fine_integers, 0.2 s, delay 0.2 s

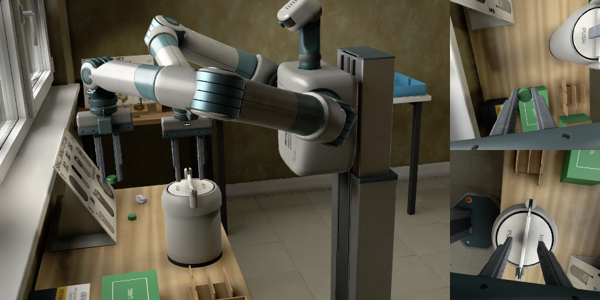R 436 132 240, 0 0 -100, 100 -3 0, 52. L 640 241 299, 0 0 -100, -100 -2 0, 27. Base. Camera 570 1637 804, -15 -94 -31, -99 17 -4
43588,13209,23987,-22489,-21905,32,5158,63994,24139,29850,22454,-21926,-40,2702,0,0,0

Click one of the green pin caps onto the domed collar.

47100,7049,29270,-22498,-21891,18,5158,63509,24102,29888,22456,-21927,-33,0,-7,-4,-2
